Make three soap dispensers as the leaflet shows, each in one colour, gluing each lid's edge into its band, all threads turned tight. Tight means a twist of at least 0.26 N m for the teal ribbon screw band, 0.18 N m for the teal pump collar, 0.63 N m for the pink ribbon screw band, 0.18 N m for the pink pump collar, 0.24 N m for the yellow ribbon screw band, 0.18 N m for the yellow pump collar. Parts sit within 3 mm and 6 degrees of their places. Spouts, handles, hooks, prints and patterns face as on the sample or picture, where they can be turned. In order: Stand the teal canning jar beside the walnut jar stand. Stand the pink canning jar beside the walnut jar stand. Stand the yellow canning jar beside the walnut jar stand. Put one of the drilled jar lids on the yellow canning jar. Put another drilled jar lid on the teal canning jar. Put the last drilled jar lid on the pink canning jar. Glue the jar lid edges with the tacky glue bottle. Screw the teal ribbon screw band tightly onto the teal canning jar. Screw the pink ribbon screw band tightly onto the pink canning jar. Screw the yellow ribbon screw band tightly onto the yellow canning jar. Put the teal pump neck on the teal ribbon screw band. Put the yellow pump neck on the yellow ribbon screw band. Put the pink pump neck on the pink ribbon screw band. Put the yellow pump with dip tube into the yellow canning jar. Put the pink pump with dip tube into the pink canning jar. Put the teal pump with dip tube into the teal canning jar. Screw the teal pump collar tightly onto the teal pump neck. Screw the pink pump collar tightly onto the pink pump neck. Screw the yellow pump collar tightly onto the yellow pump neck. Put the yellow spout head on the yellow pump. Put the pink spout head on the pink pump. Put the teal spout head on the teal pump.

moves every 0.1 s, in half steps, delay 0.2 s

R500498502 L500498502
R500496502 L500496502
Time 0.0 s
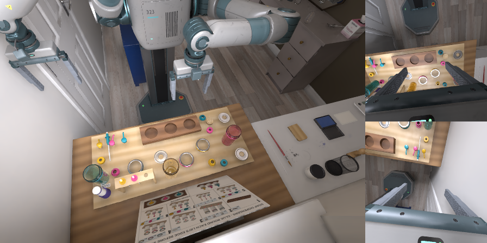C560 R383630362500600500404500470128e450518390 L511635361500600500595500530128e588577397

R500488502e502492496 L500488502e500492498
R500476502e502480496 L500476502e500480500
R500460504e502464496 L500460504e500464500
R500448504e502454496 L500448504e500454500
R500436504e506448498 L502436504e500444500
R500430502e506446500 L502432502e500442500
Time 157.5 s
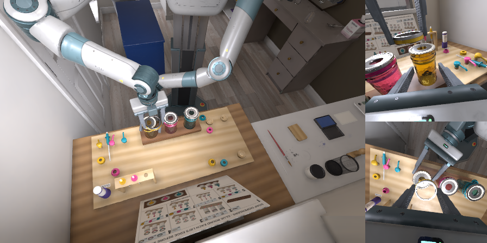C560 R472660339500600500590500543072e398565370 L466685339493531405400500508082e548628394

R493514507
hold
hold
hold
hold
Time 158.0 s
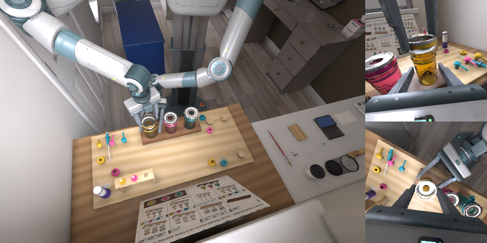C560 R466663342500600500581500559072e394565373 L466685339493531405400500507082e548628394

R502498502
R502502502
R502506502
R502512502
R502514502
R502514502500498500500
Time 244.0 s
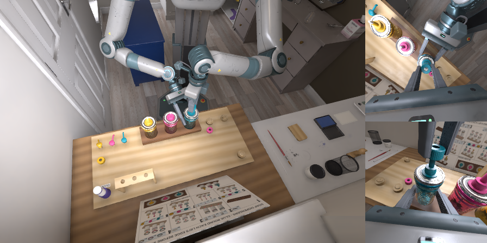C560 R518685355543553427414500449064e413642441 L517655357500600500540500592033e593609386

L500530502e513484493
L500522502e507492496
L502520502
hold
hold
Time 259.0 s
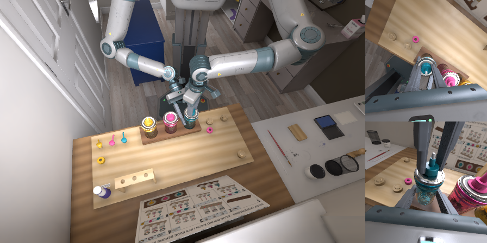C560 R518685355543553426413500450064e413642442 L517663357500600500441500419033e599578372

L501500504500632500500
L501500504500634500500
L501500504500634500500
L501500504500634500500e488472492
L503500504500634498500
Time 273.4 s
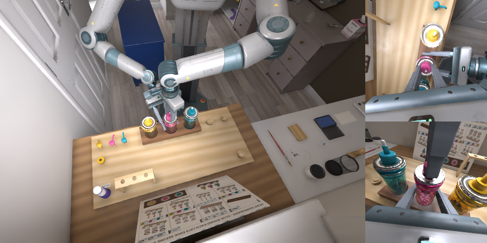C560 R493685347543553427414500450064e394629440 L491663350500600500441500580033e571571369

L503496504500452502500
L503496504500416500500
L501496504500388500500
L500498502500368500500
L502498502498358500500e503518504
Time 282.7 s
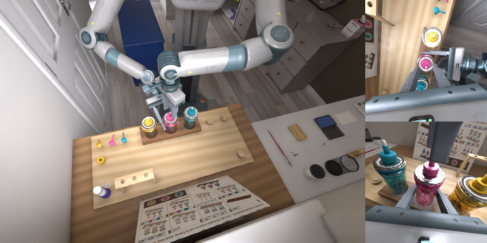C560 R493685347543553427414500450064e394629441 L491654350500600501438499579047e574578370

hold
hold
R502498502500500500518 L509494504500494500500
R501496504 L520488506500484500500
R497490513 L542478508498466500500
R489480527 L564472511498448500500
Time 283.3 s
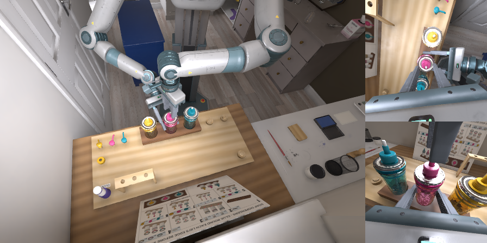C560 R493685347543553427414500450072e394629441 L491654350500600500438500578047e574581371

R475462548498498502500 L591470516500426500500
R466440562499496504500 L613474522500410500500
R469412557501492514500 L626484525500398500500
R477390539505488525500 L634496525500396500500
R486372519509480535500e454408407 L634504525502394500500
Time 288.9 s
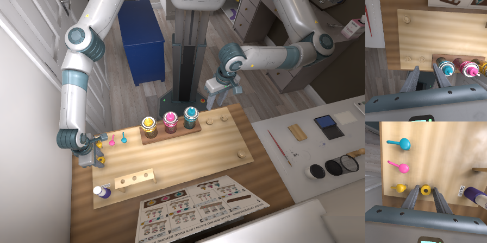C560 R410699306500600500529500404047e416595383 L541651358500600500412500453047e622589383

R501494504500500500460
hold
hold
R503496505500500500467
hold
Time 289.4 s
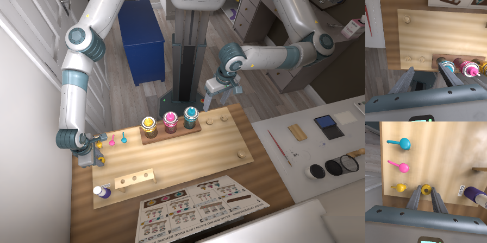C560 R410699306500600500528500404033e416595383 L541651358500600500412500453083e622589383

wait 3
L494498501
L480496502500504500500
L454490503500508500500
L420482506500514500500
L390476510500518500500
L367472511498522500500
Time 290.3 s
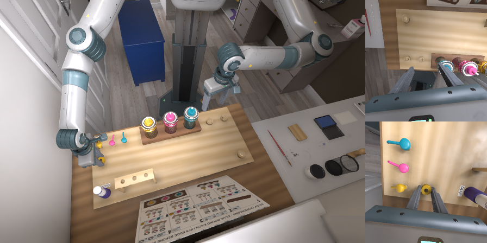C560 R410699306501600500528500404033e417595383 L539651358500600500411500455083e620589382

L357472511498522502500
L353470512500524502500
L353476512500524502500
L354486514500526500500
R504488507 L358508513498526500500
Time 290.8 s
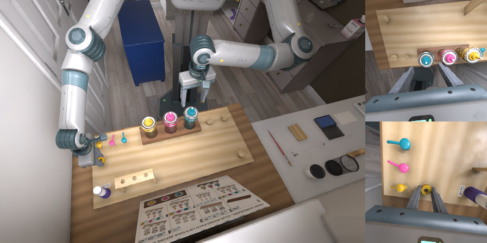C560 R410699306501600500528500404033e416595383 L513646359500600500405500467083e597588375

R506476507500498500500 L364530512498526500500
R515460513500488500500e463472508 L384546510498522502500
R534444526500472500500e438464517 L412550508498518502500
R556432542500452500500e423456524 L436552505498514502500
R575422556500436500500 L448554507496514503500
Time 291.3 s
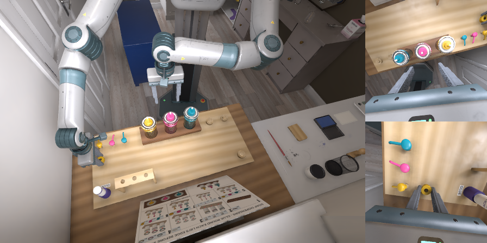C560 R410697306500600500530500405033e413593384 L485648361501600501401501485083e569586373

R587414564500424500500 L447564503488514502500
R591410567502418500500 L442578496476516503500
R594410570502416500500 L445584489460516502500
R596410568502414498500 L460572484447516503500
R596410568502414500500e478456502 L477554478437512503500
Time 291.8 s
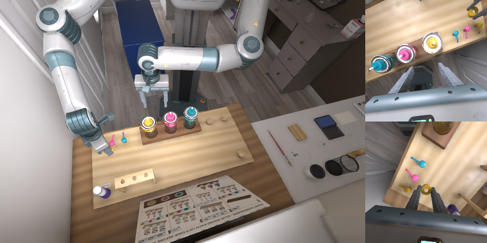C560 R423682315499600499566500425033e396583391 L472661361500600496400500495083e557591377

R596408568502414500500e485454497 L491538477431510504500
R596408568502414500500 L499530476429508504500
R594410568502414500500 L503524477431506504500
R593410566502414500500 L502520479431504504500
R595414564502416500500 L502518479431504502500
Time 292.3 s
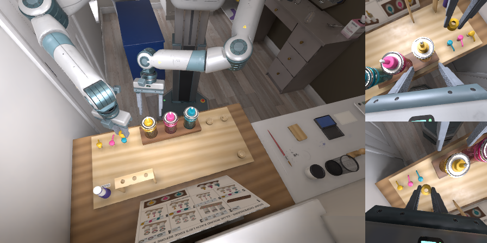C560 R442665328500600499597500474033e390574393 L467673357497590457400499504083e552597381

R593428556502420500500 L499520476435504503500e471548539
R591450545502430500500 L499524465443504502500e480556543
R576478531502446500500 L499530453457504501500e488556541
R555502517502466500500 L499534445
R530516508502482500500 L498536441
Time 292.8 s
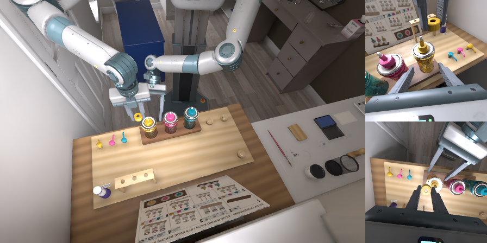C560 R459650340500600500595500530033e392568389 L467678352494562422400499507083e548605387

L497530447
L498524462
R503500504
L502504491
hold
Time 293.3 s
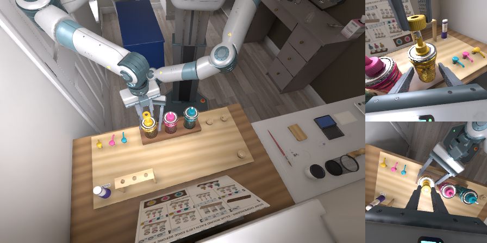C560 R466651342500600501590499544033e396569386 L466685341494553415400501508083e546610391

hold
hold
hold
hold
R500498502
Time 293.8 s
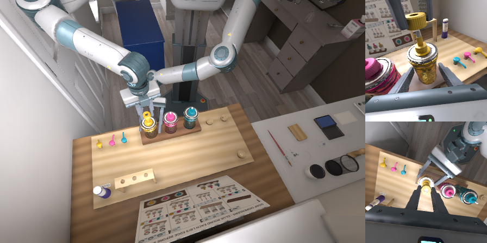C560 R466651342500600501590499544033e396569386 L466685339493553416400500508083e546610392

hold
R502500500
hold
R502498502
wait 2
L503498504500500500460
L503498504500500500460e503508505
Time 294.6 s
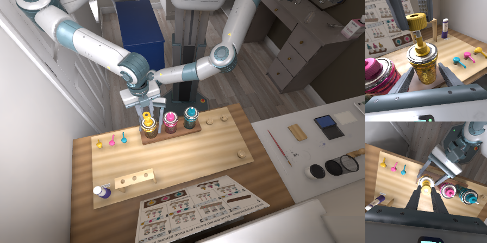C560 R466651342500600501590499544033e396569386 L466685339493553416400500508083e546610392

L502498502500500500460e504512507
L502498502500500500490
L502498502498500500490
L502498502498500500490
hold
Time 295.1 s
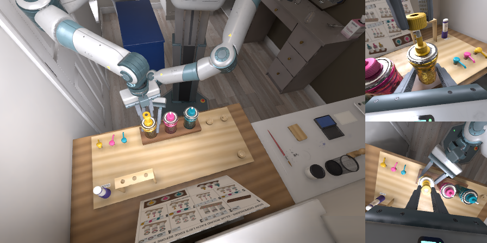C560 R466651342500600501590499544033e396569386 L466685339493553416400500508064e547612392

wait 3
R502502502
R503506504
R503510504
R503512504
R503516504
R502520502
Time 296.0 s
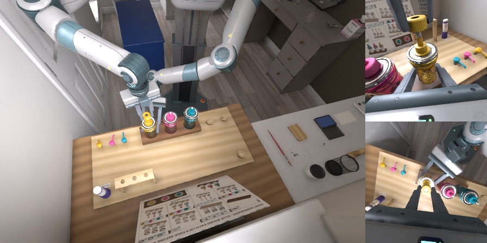C560 R466652342500600501590499544033e396570386 L466685339493553415400500508064e547612392

R502528502
R502534502
R503534504
R502530502498500500500
R502524502
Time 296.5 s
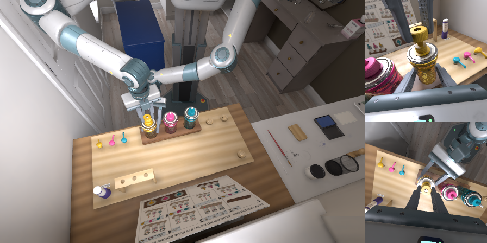C560 R466657342500600501590499544033e397572387 L466685339493553415400500508064e547612392

R503520504
hold
hold
hold
R503504504500522500500e504500497
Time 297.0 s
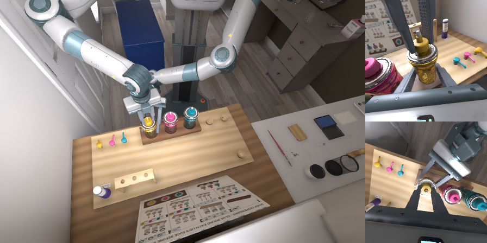C560 R466662342500600500590500544033e397575387 L466685339493553415400500508064e547612392

R502504502500548500500
R502504502500584500500
R501504504500614500500
R501504504500634500500 L502498502500500500500
R501504504500644500500
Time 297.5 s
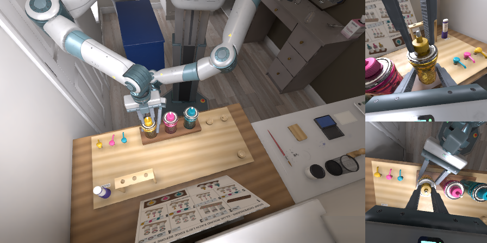C560 R467662342500600500598500518033e397575387 L466685339493553415400500508064e547612392

R501504504500646500500e502524508
R501504504500646500500
R503504504500646500500
R503504504500648500500
R503504504500648500500
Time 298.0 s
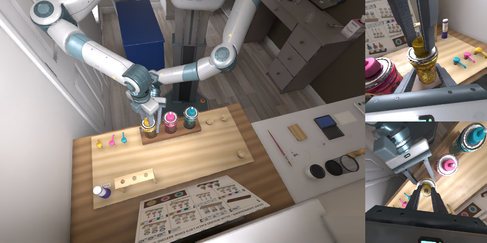C560 R466662342500600500570500429033e397579388 L466685339493553415400500508064e547612392

R503504504500648500500e504526507
R503504504500648500500
R503504504500648500500
R503504504500648500500
R503504504500646500500
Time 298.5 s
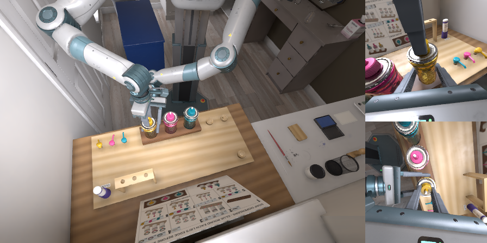C560 R466662342500600500477500403033e397584390 L466685339493553415400500508064e547612392

R503504504500646498500e506528509
R503504504500648498500
R503504504500648500500
R503504504500648500500
R503504504500648500500
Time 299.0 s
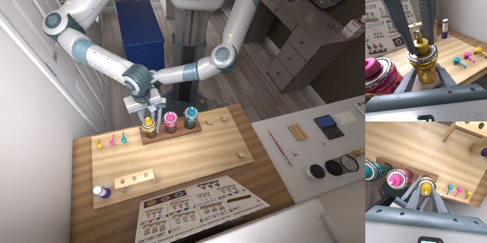C560 R466663342500600499406500467033e398590392 L466685339493553415400500508064e547612392

R503504504500648498500e511534512
R502504502500648498500
R502504502500648498500
R502504502500646500500
R502504502500644500500e515536511
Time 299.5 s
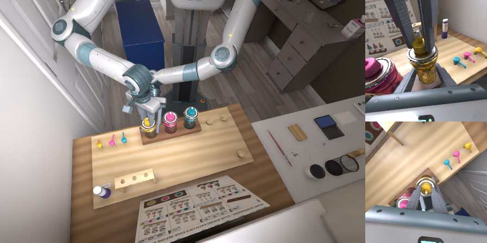C560 R467663342500600499422500563033e400596394 L466685339493553415400500508064e547612392

R502504502500624500500
R501504504500600498500
R501504504500564500500
hold
hold
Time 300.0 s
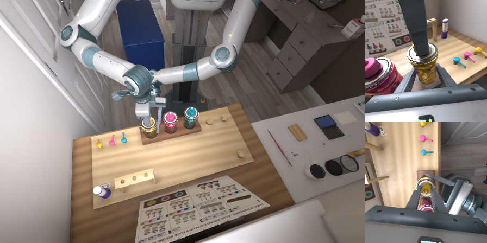C560 R467663342500600500496500600033e402602396 L466685339493553415400500508064e547612392

hold
hold
hold
R501500504500500500512
R501498504500496500500
R502496502500478500500
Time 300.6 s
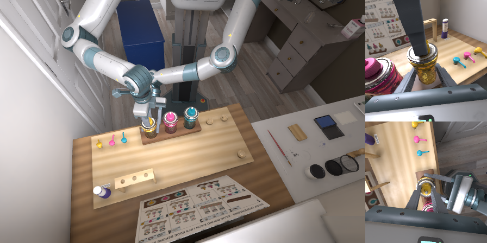C560 R467663342499600500506500600033e403604397 L466685339493553415400500508064e547612392

R502494502500454500500
R502494502500418500500
R503496504500386500500
R503496504500366500500e487462486
R503498504500358500500
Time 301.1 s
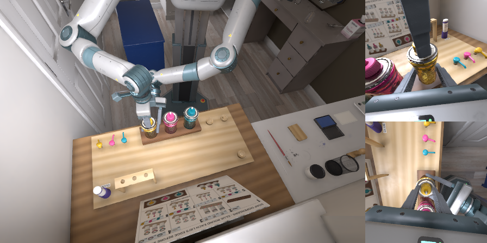C560 R466663342500600500478500598045e402602397 L466685339493553415400500508064e547612392

R500498502500356500500
R500498502500354500500
R500496502500354500500
R500498502500354500500
R502498502500354500500e493464485
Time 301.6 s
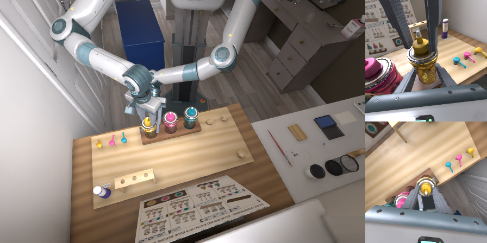C560 R466663342500600500407500536045e399595394 L466685339493553415400500508064e547612392

R500498502500354500500
R500496502500354500500
R500496502500354500500
R502498502500354500500
R502498502500354500500
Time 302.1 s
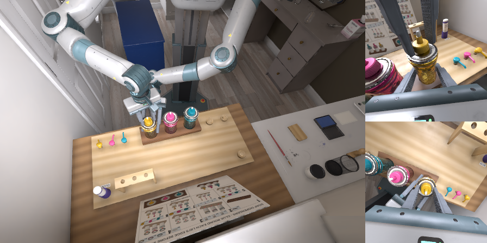C560 R466663342500600500420500440045e398589392 L466685339493553415400500508064e547612392

R502498502500354500500
R502498502498354500500e500472488
R502498502500354500500
R502498502500354500500
R502496502500354500500
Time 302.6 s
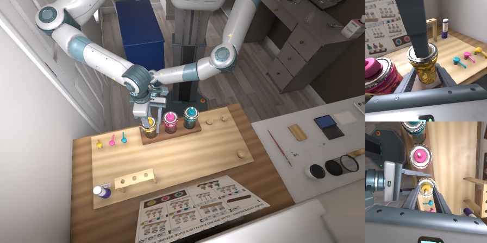C560 R466663342500600500508500400045e397584390 L466685339493553415400500508064e547612392

R502496502500354500500
R503496504500354500500
R503498504500354500500e500476492
R502498502500354498500
R502498502500358498500
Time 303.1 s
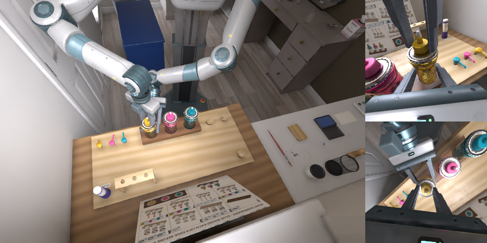C560 R466663342500600501588500453045e397579388 L466685339493553415400500508064e547612392

R502498502500378500500
R502498502498402500500
R503498504500438500500
hold
hold
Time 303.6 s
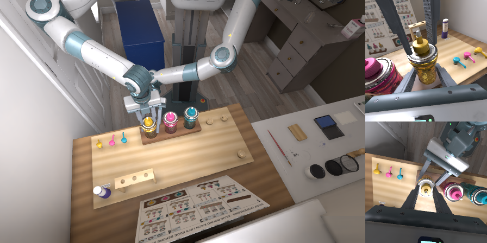C560 R467663342500600500593500537045e397575387 L466685339493553415400500508064e547612392

hold
hold
hold
R502498502498500500460
R502498502498500500460
R502498502500500500460
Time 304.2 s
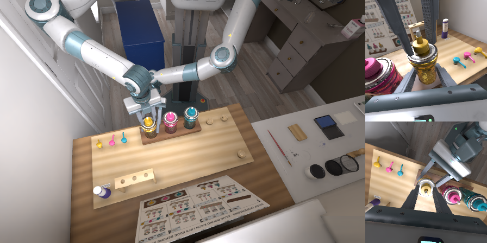C560 R467663342500600501589500545045e397575387 L466685339493553415400500508064e547612392

R502498502500500500500
R502500502500512500500
R502502502500534500500
R502502502500566500500e500508502
R500502502500600500500
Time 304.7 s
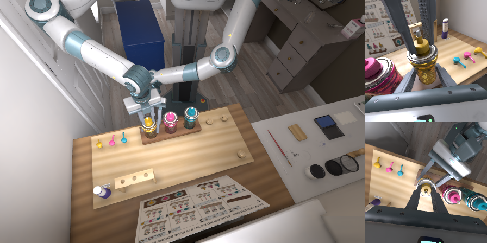C560 R467663342500600501591500542033e397575387 L466685339493553415400500508064e547612392

R500502502500624500500
R500502502500640500500
R501502504500646502500
R501502504500648502500e503522505
R501502504500646502500
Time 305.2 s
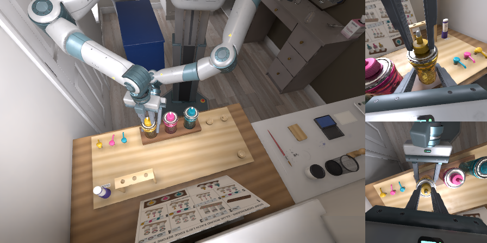C560 R467663342501600500596499471033e397577388 L466685339493553416400500508064e547612392

R501502504500646500500
R501502504500648500500
R501502504500648500500
R501502504502648500500
R501502504502648500500e506526507
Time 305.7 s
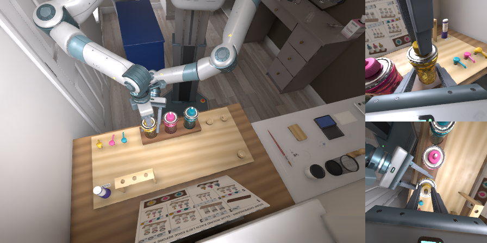C560 R467663342501600499527499404033e397582389 L466685339493553415400500508064e547612392

R501502504502648500500
R501502504502648500500
R501502504502646500500
R501502504502646500500
R501502504502648500500e508530509
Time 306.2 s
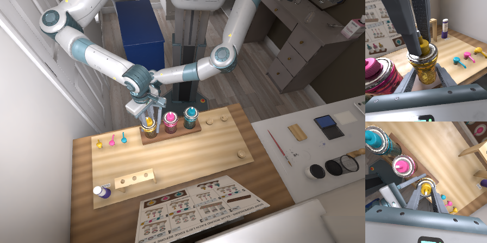C560 R466663342500600499433500426033e397587391 L466685339493553415400500508064e547612392

R503502504500648500500
R503502504500648500500
R503502504500648500500
R503502504500648498500e511534512
R503502504500648498500
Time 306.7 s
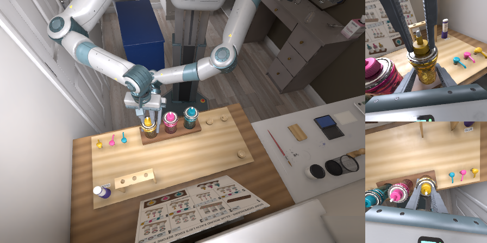C560 R467663342499600499401499517033e399593393 L466685339493553415400500508064e547612392

R503502504500648498500
R503502504500648498500
R503504504500636498500e515534513
R503504504500616500500
R500502502500586500500
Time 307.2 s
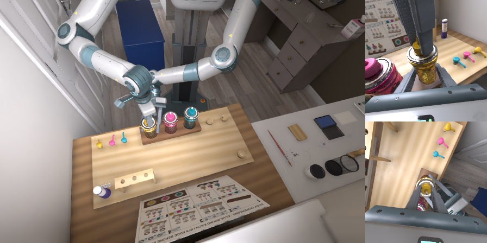C560 R467663342500600500460500592033e401600396 L466685339492553416400500510064e548612392

hold
R500502502
R500502502500512500500
hold
hold
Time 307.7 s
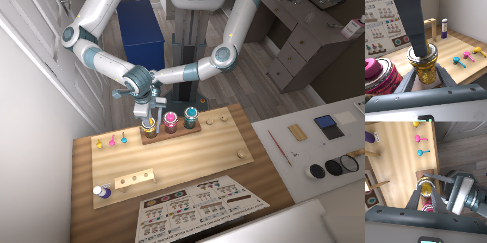C560 R467663342500600500504500600032e403604397 L466685339492553416400500509064e547612392

hold
R501500504500498500514 L502498502500498500518
R501496504500494500500 L503496504
R501482504 L502492510
R500466502 L504486520
